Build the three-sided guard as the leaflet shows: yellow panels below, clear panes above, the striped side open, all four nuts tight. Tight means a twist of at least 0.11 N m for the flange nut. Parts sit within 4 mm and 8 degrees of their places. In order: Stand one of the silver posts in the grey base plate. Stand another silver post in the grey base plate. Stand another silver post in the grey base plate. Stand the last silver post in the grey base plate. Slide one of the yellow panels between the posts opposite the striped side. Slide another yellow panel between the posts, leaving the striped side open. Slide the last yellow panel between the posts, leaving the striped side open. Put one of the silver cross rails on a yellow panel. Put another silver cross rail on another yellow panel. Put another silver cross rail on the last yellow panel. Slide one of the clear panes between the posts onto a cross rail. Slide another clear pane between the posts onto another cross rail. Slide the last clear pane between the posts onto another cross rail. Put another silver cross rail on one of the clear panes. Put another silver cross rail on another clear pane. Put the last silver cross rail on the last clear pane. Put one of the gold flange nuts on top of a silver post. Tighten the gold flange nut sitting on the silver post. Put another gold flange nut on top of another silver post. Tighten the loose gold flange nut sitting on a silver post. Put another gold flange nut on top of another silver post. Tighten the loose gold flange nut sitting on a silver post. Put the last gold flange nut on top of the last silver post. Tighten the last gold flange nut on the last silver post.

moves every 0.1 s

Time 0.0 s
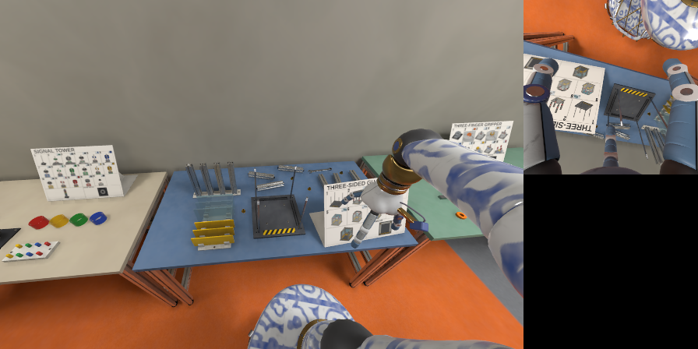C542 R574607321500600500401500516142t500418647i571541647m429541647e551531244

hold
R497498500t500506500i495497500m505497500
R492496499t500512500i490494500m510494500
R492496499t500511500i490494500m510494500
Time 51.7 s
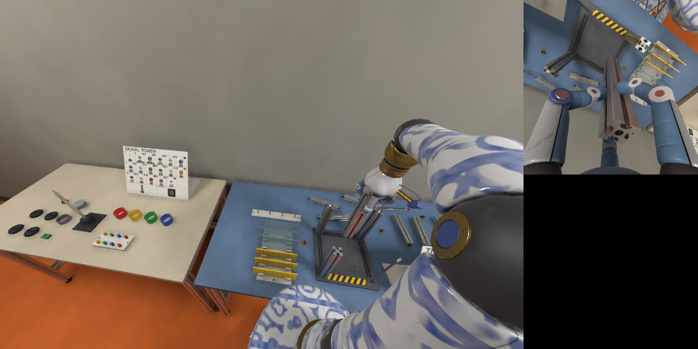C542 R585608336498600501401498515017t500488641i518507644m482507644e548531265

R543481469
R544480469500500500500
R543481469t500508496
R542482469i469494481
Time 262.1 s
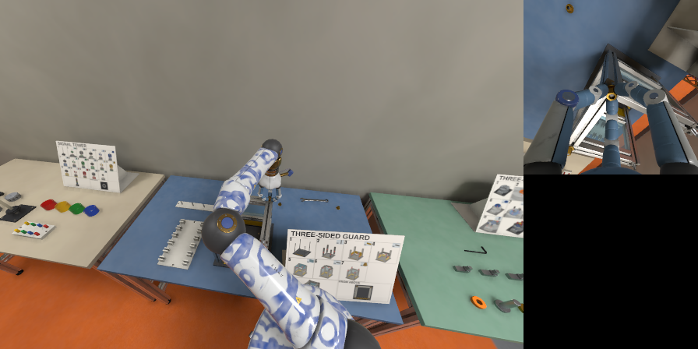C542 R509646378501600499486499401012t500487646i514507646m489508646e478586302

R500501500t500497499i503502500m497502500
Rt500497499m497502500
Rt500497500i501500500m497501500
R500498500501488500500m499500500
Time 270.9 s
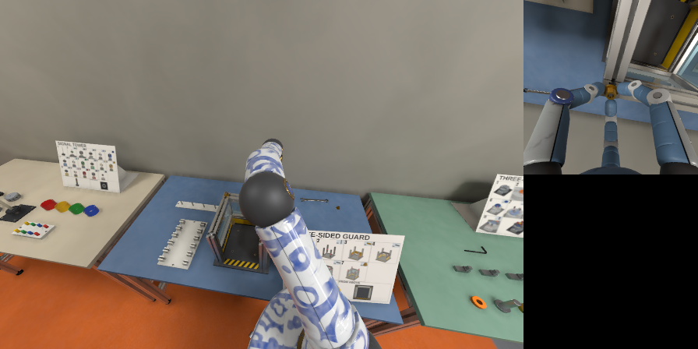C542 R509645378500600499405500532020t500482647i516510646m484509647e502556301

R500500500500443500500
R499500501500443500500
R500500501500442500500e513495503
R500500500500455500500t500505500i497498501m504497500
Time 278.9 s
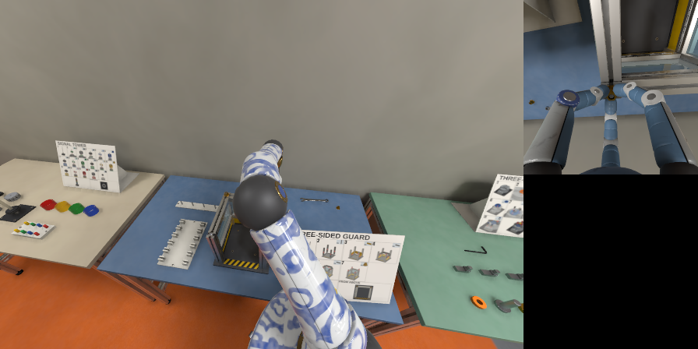C542 R509646377500600500433500574008t500489646i511506646m488507646e497559300

R500500499500556500500e484512499
R500500499499556500500
R499500499499557499500
R499500499500556499500e485514499
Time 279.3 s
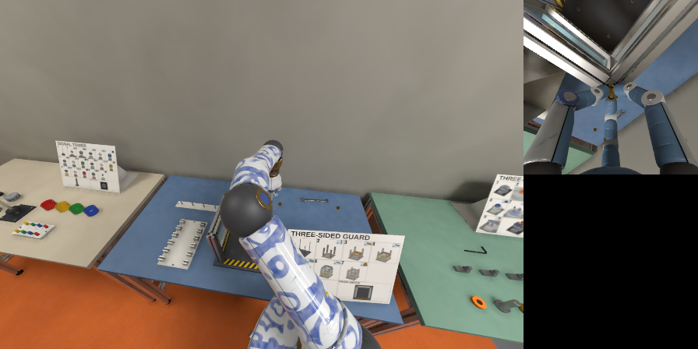C542 R509646377500600500510500599008t500489646i511506646m488507646e491564300

R500500499500556499500
R500500500500556500500e487515501
R500500500500556500500
R499500500499556500500
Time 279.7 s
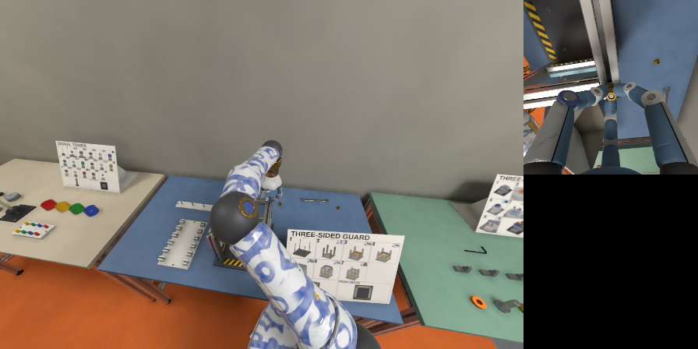C542 R508646377501600501580499560008t500489646i512506646m489507646e485570299

R499500500499557500500e490516502
R500500500500557500500
R500500500500556500500e491516502
R500499500500556500500
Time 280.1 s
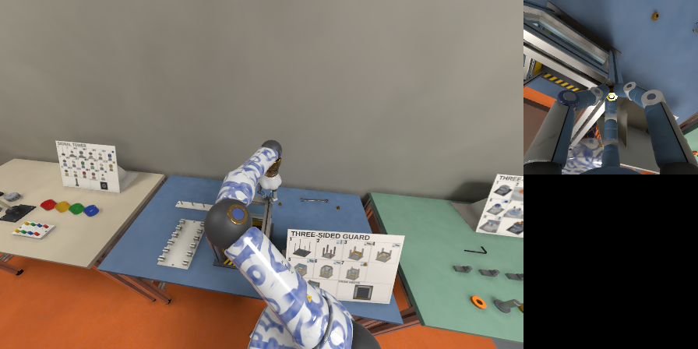C542 R508646378501600500598499481008t500489646i512506646m489507646e482576300

R500499500499556500500
R500499500499557500500e495514504
R500499501500556500500t500505497i491496495m508495495
R500499500500556500500t500501500i499500500m499500500e495513503
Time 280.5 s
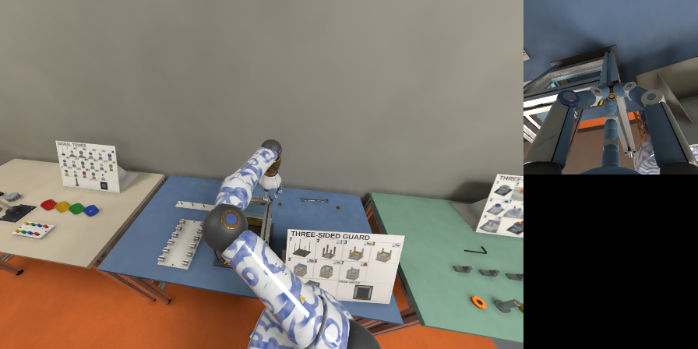C542 R508646378501600499552499415008t500489646i512506647m489507646e479582301

R501499500500544500500t500499500i501500500m499500500
R501500500500522500500t500498500i501501500m498501500
R500500500500506500500i502502500m498501500
Rt500497500m497501500
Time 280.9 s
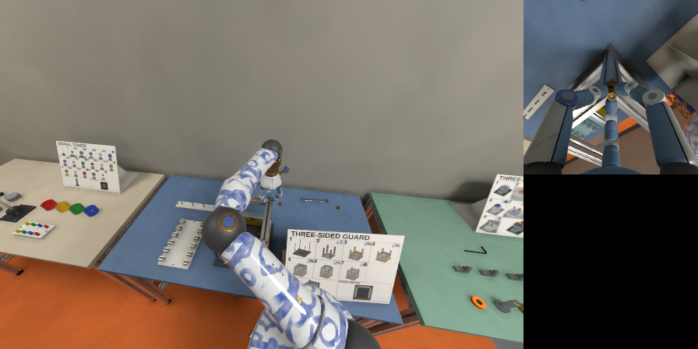C542 R508646378501600499515499401013t500487646i514507647m487508646e478584302

Rt500497500i502502500
Rt500497500
R501499500500491500500t500497500
R501497500500469500500i501501500m499500500
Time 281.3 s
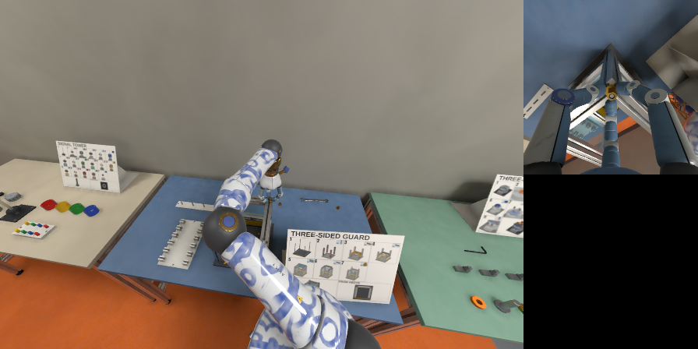C542 R509646378501600499519499402018t500483646i516508647m485509647e479584302

R500496499501451500500e503489496
R499498498500444500500e503489496
R499499499500443500500
R500500499500442501500e506486498
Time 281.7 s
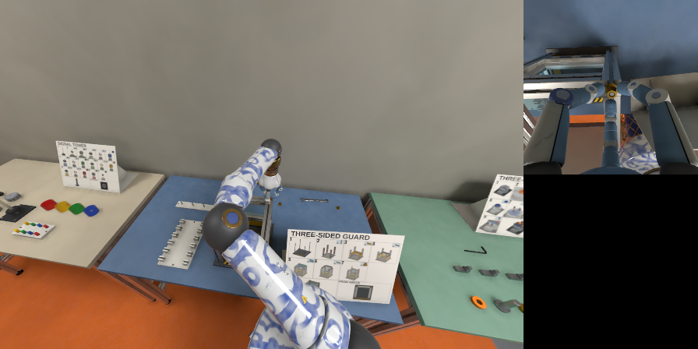C542 R508645378501600500583499444020t500482646i516509647m484509647e481578301

R501500499500443501500
R500500499500442500500
R500500499500443500500e508487498
R501499499500442500500
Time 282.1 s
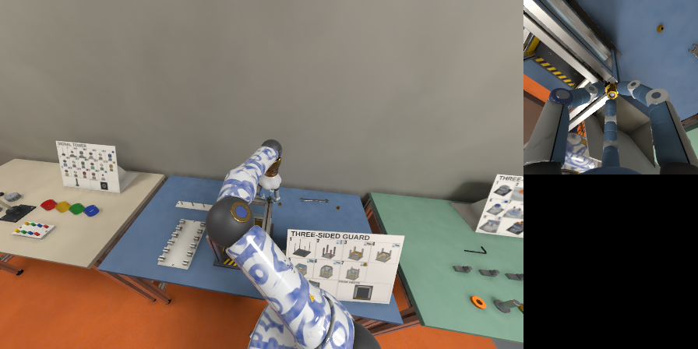C542 R508646377501600500597499524020t500482646i516509647m484509647e484573300

R501499500500442500500e510486499
R501499500500443501500
R500500499500443501500e511486499
R501500500500443500500
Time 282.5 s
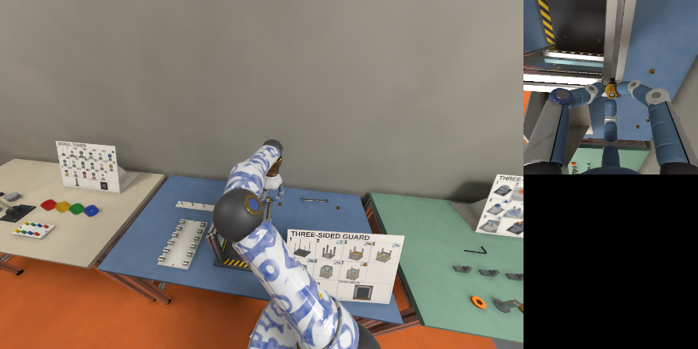C542 R509646377500600500546500589020t500482646i516509647m484509647e488566299

R501500500500443500500
R501499500500443500500e514488501
R501499500500442500500
R500500500500442500500e513490502
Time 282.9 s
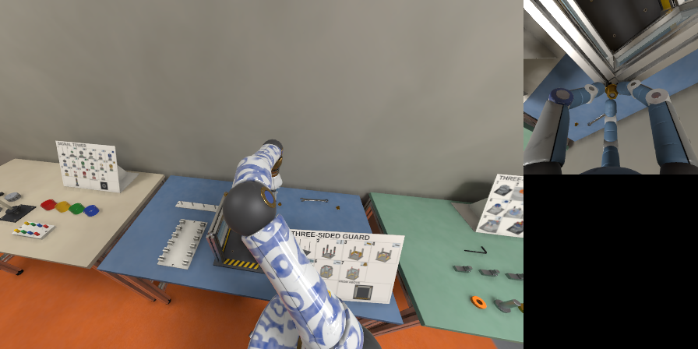C542 R509645377501600500464500593020t500482646i516509647m484509647e494561300

R501500501500442500500
R501500501500443500500
R500499501500443500500e514492503
R500499501500443500500
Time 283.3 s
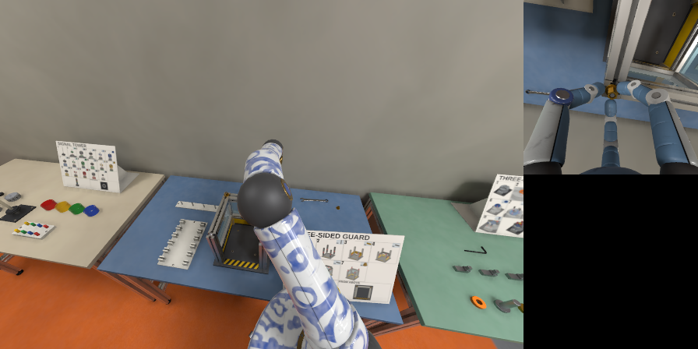C542 R509646378501600500406501534020t500482646i516509647m484509647e501557301

R500500501500443500500
R500500501500442500500e514494503
R499499500500443500500
R498500500500442500500
